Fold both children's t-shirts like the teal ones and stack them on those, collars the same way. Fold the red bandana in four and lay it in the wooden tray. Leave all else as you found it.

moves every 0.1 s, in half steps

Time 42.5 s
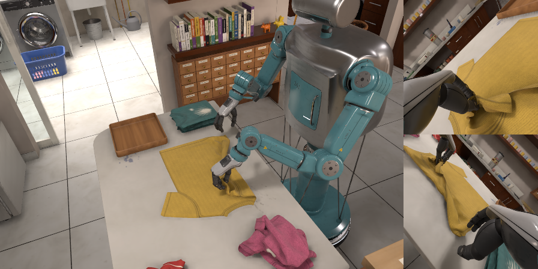C538 R515713537500600500414500449047t515516624i521577626m504578625e562703605 L506717453500600500593500536000t514463626i521449626m503452624e596694450

hold
R500500500
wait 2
R497500492500504500500t501503500i500499500m500499500
R495502484500508500500t501508499i500496499m500498499
R492506477500510500500t500503500i500498500m500498500
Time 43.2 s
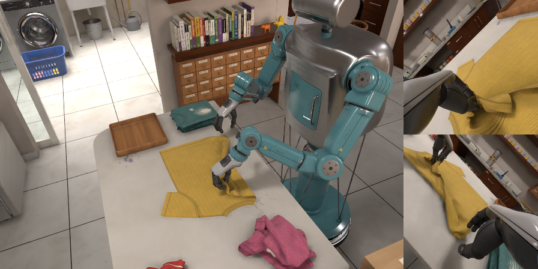C538 R514713535500600500412500453040t515521624i521575625m504576625e562704603 L506717453500600500593500536000t514463626i521449626m503452624e596694450

R490510473502510499500t500504500i500497500m500498500
R491512475500510500500t501510498i500493499m500496499
R494516480500508500500t500499500i500499500m500499500
R497522488500504500500
R498526494
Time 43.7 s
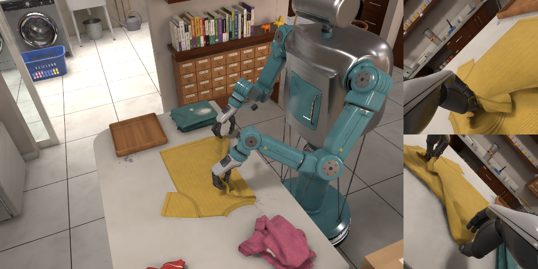C538 R513718530500600501409501459037t515522624i521573625m504574625e562705597 L506717453500600500593500536000t514463626i521449626m503452624e596694450

R500526500
R501522502i500501500
R500514500
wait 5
Rm500499500
R500502500
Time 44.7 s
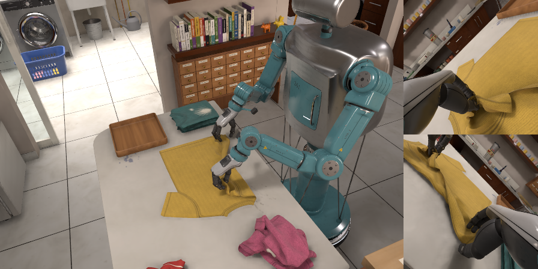C538 R513721530500600500409500459039t515520624i521574625m504574625e564705598 L506717453500600500593500536000t514463626i521449626m503452624e596694450

R500504500
R501506502
hold
R500504500500502500500m500501501
hold
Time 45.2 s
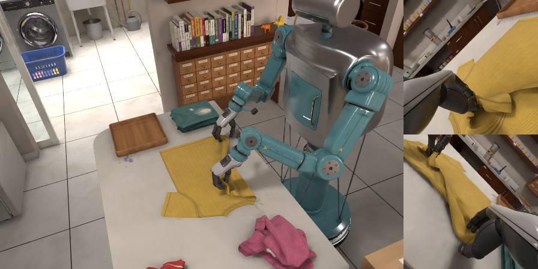C538 R513722530500600500409500459039t515520624i521574625m504573625e565705598 L506717453500600500593500536000t514463626i521449626m503452624e596694450

R500504500
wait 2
Rm500502501
hold
Rt500502500i500498500m500500501
Rt500504500m500499500
Rt500501500
Rt500505500i500497500m500498500
Rt500501500
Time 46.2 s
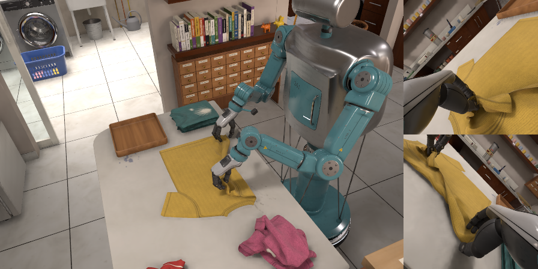C538 R513722530500600500409500460033t515524624i521571625m504571625e565705598 L506717453500600500593500536000t514463626i521449626m503452624e596694450

R501506502t500503500m500499500
Rt501508498i500494499m500497500
R501504502t500499500i499500500m500500501
Rt500507499i500495499m500498500
Rt501513497i499491498m500496499
Rt502522493i500486496m500493498
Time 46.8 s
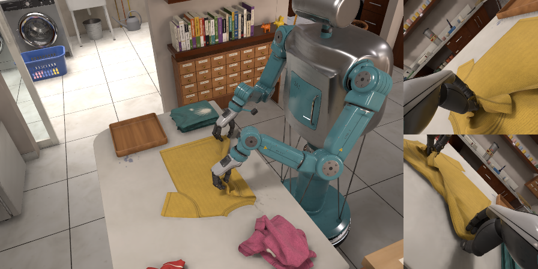C538 R513722530500600500409500460019t516532623i521564624m504568624e565705598 L506717453500600500593500536000t514463626i521449626m503452624e596694450

R502504499t502521493i499486496m500492498
R502504499t501511496i500492498
Rt500504499i500495499m500497500
R500504500t499500500i500497500m500499501
Rt499498501i500499500
Rt499496502i500501501
Rt499495502i500502501m500501501
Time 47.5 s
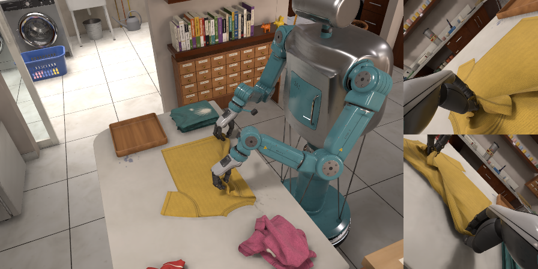C538 R513722530500600500409500460006t516539622i521558624m504562623e565705598 L506717453500600500593500536000t514463626i521449626m503452624e596694450

hold
Rt500496501i500503501
Rt500495502i500504502m500500502
Rt500499501i500503501m500503502
R501504502t500505499i501500500m500501501
Rt501510497i500497499m500499500
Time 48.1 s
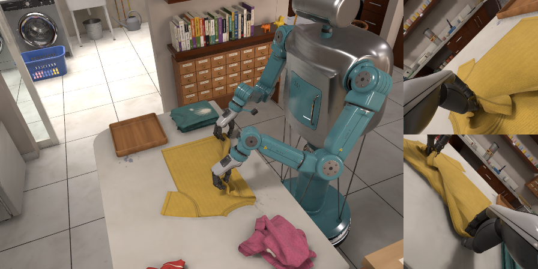C538 R513722530500600500409500460011t516535624i521559624m504562624e565705598 L506717453500600500593500536000t514463626i521449626m503452624e596694450

R500504500t501510497i500495499
Rt501516494i499490497m500495499
Rt502521490i499486494m500493497
Rt502521490i499486494
Rt503521490i500485494m500494498
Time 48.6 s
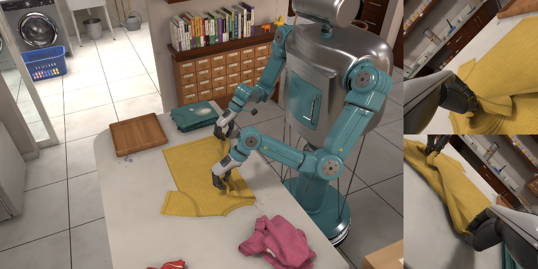C538 R513722530500600500409500460001t516542622i520557624m504559623e565705598 L506717453500600500593500536000t514463626i521449626m503452624e596694450

R501504502
Rt503522490
Ri498484493m501494498
R500506500
Rt502523489m500493498
R500504500
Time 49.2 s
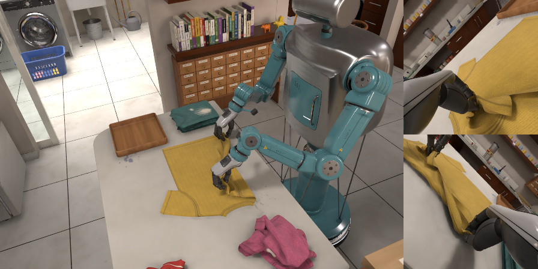C538 R513722529500600500409500460000t516542622i520557624m504558624e565705598 L506717453500600500593500536000t514463626i521449626m503452624e596694450

hold
hold
Ri500483493
hold
Ri499483493
Rm501493497
Rt501524489
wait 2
Ri497483492
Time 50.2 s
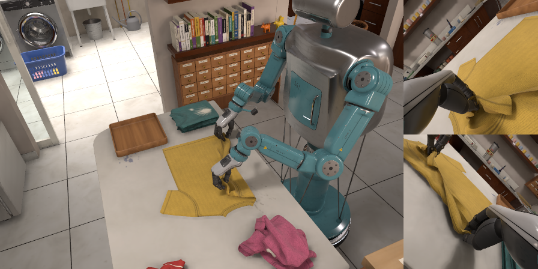C538 R513722529500600500409500460000t517542623i523556625m505558624e565705598 L506717453500600500593500536000t514463626i521449626m503452624e596694450

hold
R501504502t502524488i498482492 L500500500
R499500503 L503496501
R499494503 L507488500
R498484504 L511482502
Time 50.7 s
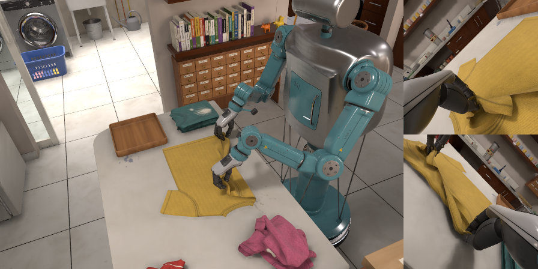C538 R513722530500600500409500460000t515542623i519557625m505557624e565705598 L507716453500600500593500536000t514463626i521449626m503452624e596694449

R496478505 L518478505
R493474504 L520474506
R491474504 L522472507
R489474502 L524474508
R488476503 L527474509
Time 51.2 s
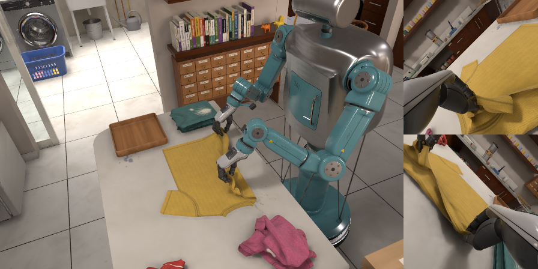C538 R511716531500600500409500460000t515542623i519557625m505557624e561704597 L512709455500600500593500536000t514463626i521449626m503452624e598695448

R482476502 L530474509
R477478501 L530474509
R473480499 L530476509
R475484498 L527480509
R479488497 L522486507
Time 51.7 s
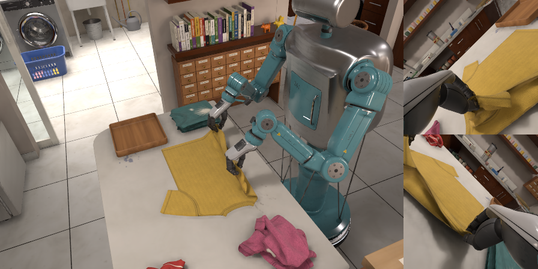C538 R505710531500600500409500460000t515542623i519557625m505557624e556702594 L519703457500600500593500536000t514463626i521449626m503452624e600695448

R484492498 L515490505
L508494502
hold
hold
hold
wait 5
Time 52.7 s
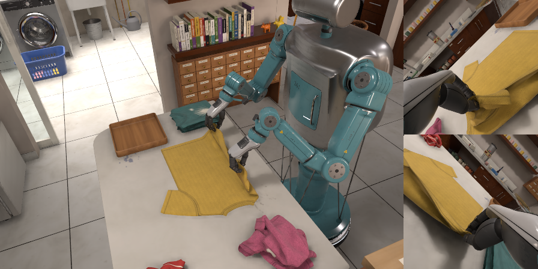C538 R503709530500600500409500460000t515542623i519557625m505557624e554702593 L522702458500600500593500536000t514463626i521449626m503452624e600696448

hold
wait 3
R496500501501500497500 L494502499501500497500
R492500498502500496500 L489502498502500496500
R486500497503502493500 L482502495503500493500
R485500495503502491500 L477504491503500491500
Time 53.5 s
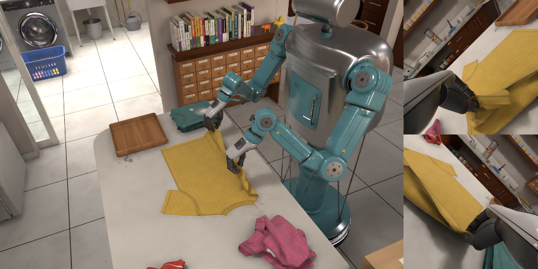C538 R501709530504600502408504460000t515542623i519557625m505557624e552701592 L519702457504600501593496536000t514463626i521449626m503452624e598695448

R481502496504504488500e474484486 L472506490503500491500
R478504495506504487500e467480490 L469508489505500490500
R478506495506504487500e466480491 L466512489504500488500
R480506494506502487500e467480490 L466514489504500488500
R480506494504502488500e470480491 L469514489504500488500e470474491
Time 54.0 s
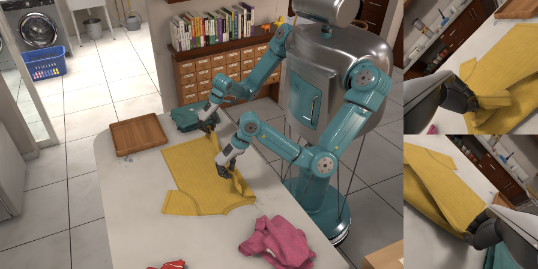C538 R496710529516599507408517463000t515542623i519557625m505557624e545696588 L511705454515599506592484536000t514463626i521449626m503452624e589690449

R481506496504502488500e473478491 L472514490505500490500e475468483
R482510495506500487500e474480493 L473518489505500490500e476472489
R482512495504500488500e476480492 L473520491503500491500e476478499
R483514497504500488500e482484490 L473524491503500491500e477478498
R483516497504500488500e485486488 L476524492503500491500e478474493
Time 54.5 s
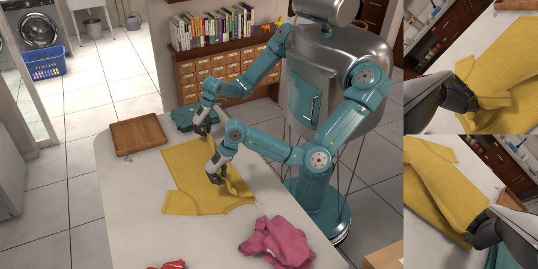C538 R492713528527596511411529465000t515542623i519557625m505557624e538691586 L504710452525596510590473535000t514463626i521449626m503452624e583682446

R487518494504500488500e486486490 L479528490503500491500e481476496
R488518496503500491500e484486494 L480528491503500493500e482478498
R489518498503500491500e486488497 L482526495503500493500e483480499
R490516499503500493500e487488499 L485524495501500494500e486482500
R494512499501500494500e492492498 L489518498502500496500
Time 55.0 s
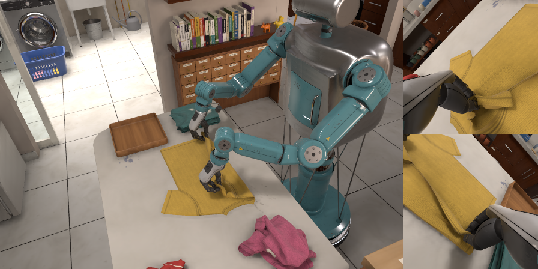C538 R490718527535593514414538466000t515542623i519557625m505557624e535687584 L500717450532594512588466534000t514463626i521449626m503452624e578677446

R496508498501500497500 L493512497
hold
L499502498500500500500
hold
hold
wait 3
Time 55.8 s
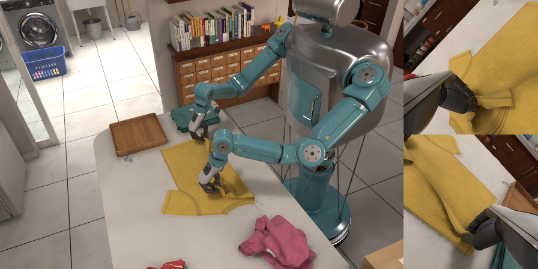C538 R489718527536592514414539466000t515542623i519557625m505557624e534687584 L500718450532594512588466534000t514463626i521449626m503452624e577676446

R500502500499500503500t503522490i501483493 L501500502499500503500t504467485i498520490m502506496
R501500502497500507500t502509496i501493497m500501500 L501500502497500507500t503481492i499508496m501497499
R501498502496500512500t500491500i501506500m499509501 L502500499495500510500t501503498i500490500m500484501
R501498502494500516500t499482501i500513500m499512501 L502498499494500513500t500514499i500483500m500481501
R503500501493502519500t499480502i500514501m499511501 L503498501494500516500t501517500i500482500m501482501
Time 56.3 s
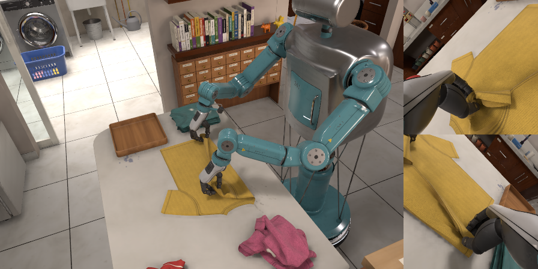C538 R489718527527596511411529465020t516531623i521565625m504567625e536689587 L500718450524597509590474535017t515468624i521437626m503435625e580679445

R503498501491502520500t499487502i500509501m500506501 L501498502493500519500i500487499m501491500
R503498501493500522500t500496501 L502500499493500519500t500505500i500496499
R502500499493500522500 L500500500495500518500
R502500499493500519500i500499500 L501500502494500516500t500499500
R500500500494500516500 L500500500495500515500
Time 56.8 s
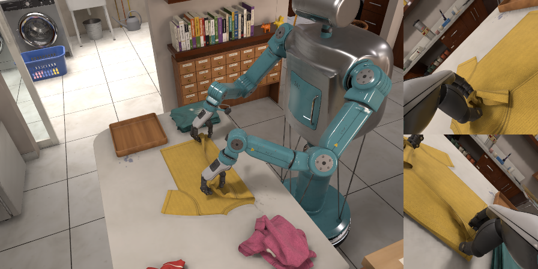C538 R489718527509600504407510464032t515523625i521570625m504570625e541693592 L499718450508600503593491536032t515477624i521430625m504430625e587684443

R500500500495500515500 L500498500495500515500
R499500498494500513500 L500498500496500512500
R499500498495500510500 L498500501495500510500
R498500497495500510500 L496502501497500509500
R495502496497500509500 L492502498497500509500
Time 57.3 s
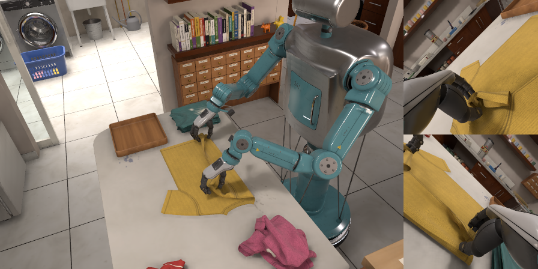C538 R488718526498600499407498464032t515523625i521570625m504570625e544695596 L498718450498600499593502536031t515476624i521430625m504430625e591687442

R492502495497500509500 L491500497497500509500
R490500495497500509500 L488500496497500509500
R487500492497500509500 L485502495497500509500
R486500490498500508500 L482502498498500508500
R485500491498500508500 L481502496498500508500
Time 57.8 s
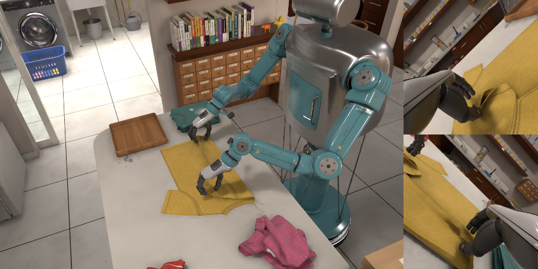C538 R485718524490599497407490464032t515523625i521570625m504570625e545696596 L494718449490599496593511536031t515476624i521430625m504430625e592688443

R483502492497500507500 L480500494497500507500
R482502490495500508500 L480502494497500507500
R482500490497500507500 L478502495497500507500
R483500489499500506500 L481502496497500507500
R483500489499500506500 L481500496497500507500
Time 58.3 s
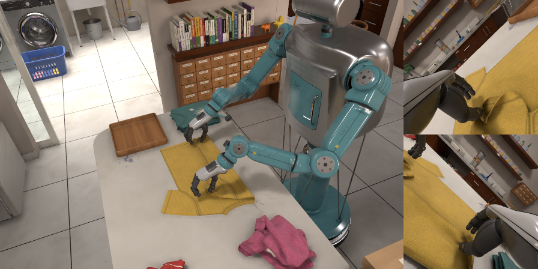C538 R480718521484599494408483464032t515523625i521570625m504570625e544696594 L488718447484599494592517536031t515476624i521430625m504430625e590687444

R486502493498500504500 L482500495
R487500494498500504500 L485500495499500503500
R487500494 L488500496499500503500
R490500495 L492500498
R492498495 L494498499
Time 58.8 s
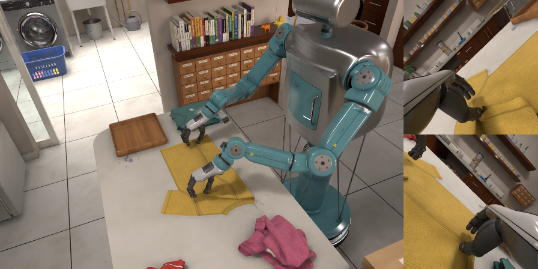C538 R477719520482598493408481465032t515523625i521570625m504570625e544695593 L485718446482598493591519536031t515476624i521430625m504430625e588686445

R493492497498500501500 L494494499
R493486497 L496486498
R493480497 L497480499
R494474499 L497474499
R494468499 L497468499
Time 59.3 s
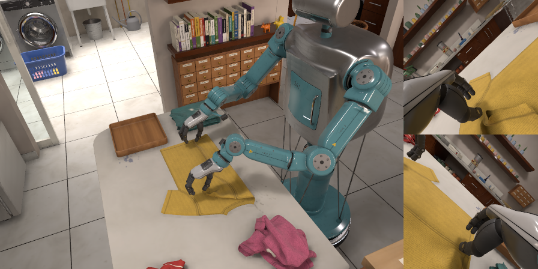C538 R475714519482598493408480465032t515523625i521570625m504570625e542694591 L484713446482598493591520535031t515476624i521430625m504430625e586685445

R494466499e482486498 L497466499
R496468498 L499468498
R497470499 L499470498
R498478501 L500478500
R500484500 L500484500
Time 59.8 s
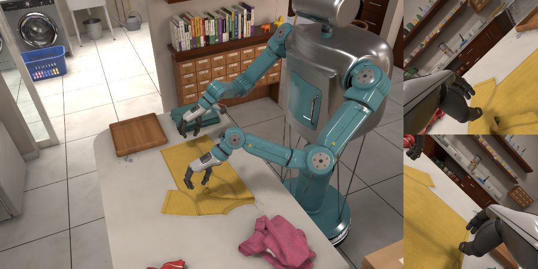C538 R474706519482598493408480465032t515523625i521570625m504570625e538691591 L484706446482598493591519536031t515476624i521430625m504430625e584682444

R499492498
hold
R500500500 L500500500
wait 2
B504500500
B516500500
